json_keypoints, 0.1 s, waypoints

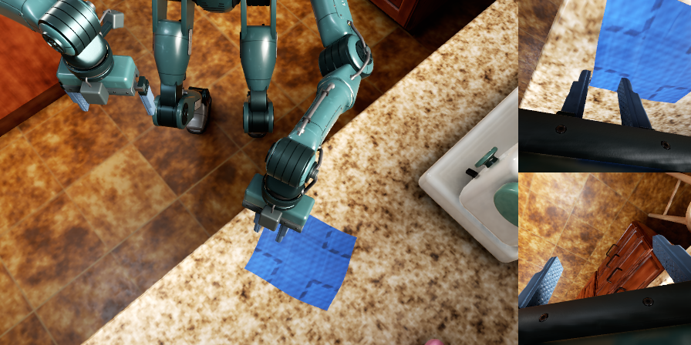R 472 -91 977, 0 0 -100, 0 100 0, 110. L 655 198 866, 26 -11 -96, 37 93 0, 34. Camera 850 187 1651, -37 -2 -93, -7 100 1
{"right": {"points": [471.6, -91.1, 1096.7, 471.6, -156.1, 976.6, 471.7, -26.1, 976.7]}, "left": {"points": [623.0, 210.9, 980.9, 664.7, 223.0, 865.8, 644.6, 172.8, 865.9]}}

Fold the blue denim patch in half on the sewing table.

{"right": {"points": [471.6, -91.2, 1096.7, 471.6, -156.2, 976.7, 471.6, -26.2, 976.6]}, "left": {"points": [622.3, 210.9, 975.6, 664.4, 223.2, 860.7, 644.5, 172.9, 860.8]}}
